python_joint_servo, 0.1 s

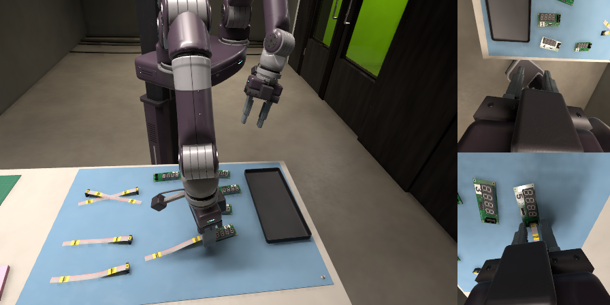R joints 49 50 34 61 8 36 -107, 380 -531 25, 5 6 -100, 78 -63 0, 31. L joints -48 43 5 95 30 32 -35, 333 -205 158, -10 -29 -95, -84 -49 24, 40. Torso joints 796. Camera 580 -870 556, -34 73 -59, 88 47 7
right.servo_j([0.857, 0.876, 0.589, 1.064, 0.138, 0.626, -1.862])
right.gripper.move(0.031)
left.servo_j([-0.838, 0.745, 0.083, 1.660, 0.524, 0.564, -0.612])
left.gripper.move(0.040)
torso.move(0.796)

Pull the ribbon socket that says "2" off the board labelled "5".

right.servo_j([0.858, 0.881, 0.586, 1.059, 0.137, 0.630, -1.861])
right.gripper.move(0.000)
left.servo_j([-0.838, 0.746, 0.083, 1.659, 0.523, 0.564, -0.611])
